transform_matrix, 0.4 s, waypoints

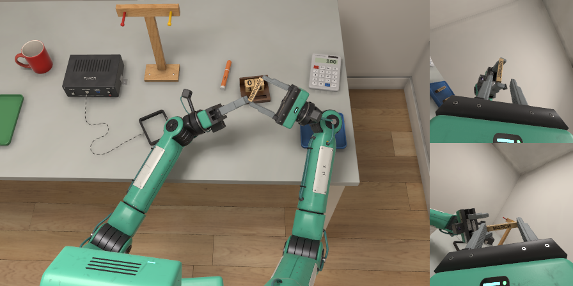R 690 -289 250, 31 87 39, 60 -50 63, 69. L 678 -240 229, 15 -90 41, -61 24 75, 40. Camera -61 -185 1286, 50 2 -87, -5 -100 -6
right matrix: -0.738 0.598 0.312 0.690 -0.034 -0.495 0.868 -0.289 0.674 0.630 0.386 0.250; gripper: 0.069
left matrix: 0.776 -0.612 0.151 0.678 0.362 0.237 -0.902 -0.240 0.516 0.754 0.406 0.229; gripper: 0.040

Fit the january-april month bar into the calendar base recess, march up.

right matrix: -0.460 0.662 0.592 0.723 0.146 -0.601 0.786 -0.298 0.876 0.448 0.180 0.229; gripper: 0.059
left matrix: 0.775 -0.614 0.150 0.630 0.364 0.239 -0.900 -0.118 0.517 0.752 0.408 0.209
